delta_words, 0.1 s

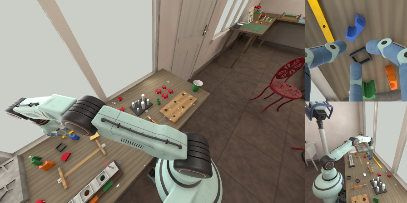R -542 602 248, 0 100 1, 1 1 -100, 31, tips 0 -23 147, 20 12 146, -20 11 146. Base. Camera 725, 0 78 63, 100 0 0

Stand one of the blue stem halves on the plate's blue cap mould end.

R right 1 down 23 near 1 cw 3 open 1i500500500m500500500
